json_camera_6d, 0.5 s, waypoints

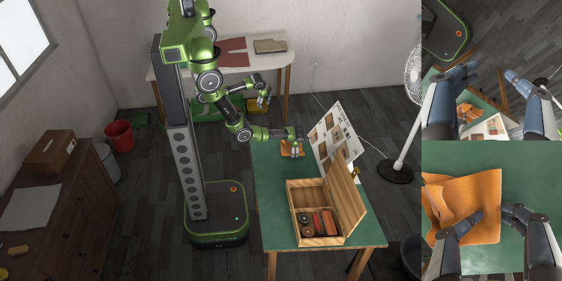R 505 76 1839, 12 73 67, -2 68 -74, 30, tips 0 -23 144, 12 24 146, -12 23 146. L 366 -241 2037, 11 73 67, 76 -49 41, 46, tips 0 32 146, 12 -31 147, -12 -31 146. Base. Camera 2151, -11 -73 -67
{"right": {"position": [0.505, 0.076, 1.839], "rotation": [0.993, -0.077, -0.094, -0.017, 0.677, -0.736], "gripper": 0.030, "thumb": [0.000, -0.023, 0.144], "index": [0.012, 0.024, 0.146], "middle": [-0.012, 0.023, 0.146]}, "left": {"position": [0.366, -0.241, 2.037], "rotation": [-0.635, -0.468, 0.614, 0.764, -0.495, 0.414], "gripper": 0.046, "thumb": [0.000, 0.032, 0.146], "index": [0.012, -0.031, 0.147], "middle": [-0.012, -0.031, 0.146]}, "base": [0.000, 0.000, 0.000]}

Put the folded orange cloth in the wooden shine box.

{"right": {"position": [0.506, 0.075, 1.848], "rotation": [0.993, -0.074, -0.093, -0.019, 0.670, -0.742], "gripper": 0.012, "thumb": [0.000, -0.013, 0.142], "index": [0.012, 0.016, 0.144], "middle": [-0.012, 0.014, 0.144]}, "left": {"position": [0.368, -0.241, 2.037], "rotation": [-0.635, -0.469, 0.613, 0.764, -0.494, 0.414], "gripper": 0.046, "thumb": [0.000, 0.032, 0.146], "index": [0.012, -0.031, 0.146], "middle": [-0.012, -0.031, 0.146]}, "base": [0.000, 0.000, -0.001]}
